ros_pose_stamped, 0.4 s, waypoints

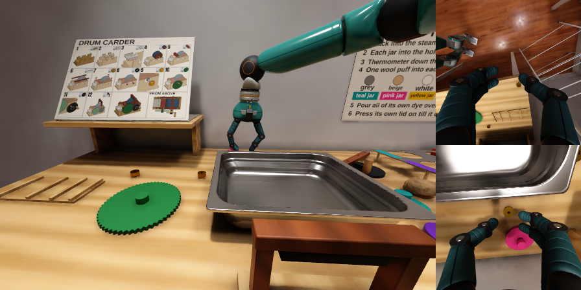R 453 -480 922, 4 3 -100, 77 64 5, 34, tips 0 -26 146, 12 25 146, -12 25 146. L 518 328 1063, 0 -1 -100, 91 42 -1, 34, tips 0 26 145, 12 -25 147, -12 -25 147. Base. Head -46 17. Camera 173 -67 1082, 66 -69 -30, -72 -70 0
right_pose: {position: {x: 0.4528, y: -0.4801, z: 0.9224}, orientation: {x: 0.426, y: 0.905, z: 0.022, w: 0.014}}
right_gripper: {position: 0.0341}
right_thumb: {thumb_x: 0.0000, thumb_y: -0.0262, thumb_z: 0.1458}
right_index: {index_x: 0.0115, index_y: 0.0249, index_z: 0.1463}
right_middle: {middle_x: -0.0115, middle_y: 0.0251, middle_z: 0.1463}
left_pose: {position: {x: 0.5177, y: 0.3275, z: 1.0628}, orientation: {x: 0.538, y: 0.843, z: -0.006, w: 0.001}}
left_gripper: {position: 0.0338}
left_thumb: {thumb_x: 0.0000, thumb_y: 0.0261, thumb_z: 0.1453}
left_index: {index_x: 0.0115, index_y: -0.0248, index_z: 0.1467}
left_middle: {middle_x: -0.0115, middle_y: -0.0248, middle_z: 0.1469}
base: {forward: 0.0000, left: 0.0000, turn_left: 0.000}
head: {pan: -0.801, tilt: 0.300}

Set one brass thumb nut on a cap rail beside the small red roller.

right_pose: {position: {x: 0.4529, y: -0.4792, z: 0.8807}, orientation: {x: 0.425, y: 0.905, z: 0.021, w: 0.013}}
right_gripper: {position: 0.0346}
right_thumb: {thumb_x: 0.0000, thumb_y: -0.0263, thumb_z: 0.1454}
right_index: {index_x: 0.0115, index_y: 0.0251, index_z: 0.1462}
right_middle: {middle_x: -0.0115, middle_y: 0.0252, middle_z: 0.1462}
left_pose: {position: {x: 0.5179, y: 0.3274, z: 1.0626}, orientation: {x: 0.538, y: 0.843, z: -0.006, w: 0.001}}
left_gripper: {position: 0.0339}
left_thumb: {thumb_x: 0.0000, thumb_y: 0.0258, thumb_z: 0.1454}
left_index: {index_x: 0.0115, index_y: -0.0254, index_z: 0.1469}
left_middle: {middle_x: -0.0115, middle_y: -0.0251, middle_z: 0.1469}
